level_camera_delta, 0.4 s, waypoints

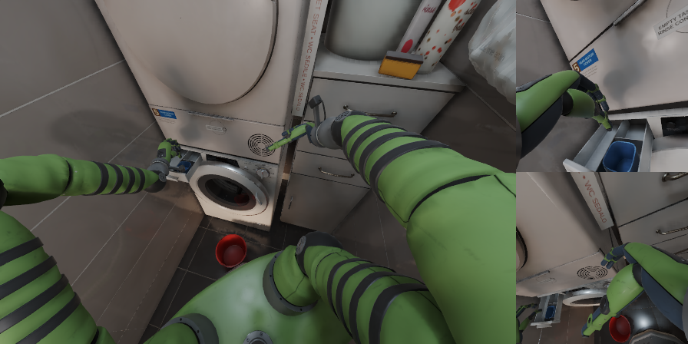R 68 374 442, -76 61 23, 48 29 83, 118, tips 15 -28 141, 23 110 144, 6 110 144. L -371 559 582, -3 73 69, 23 67 -70, 21, tips 15 -23 147, 23 -59 144, 6 -59 144. Camera 1464, 0 77 64, 100 0 0

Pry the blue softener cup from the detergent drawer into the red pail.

R500500500500500500500 L494578516508502517501t500500500i501500500m500500500
